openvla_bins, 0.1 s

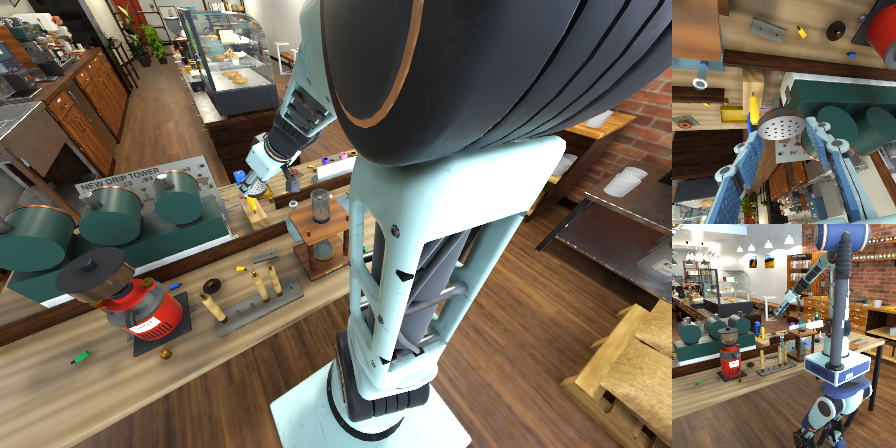R -222 -110 613, -56 26 79, -55 59 -59, 58. Base. Head -32 45. Camera 723, 0 -71 -71

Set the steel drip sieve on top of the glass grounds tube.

146 126 132 128 127 126 90 128 128 128 128 128
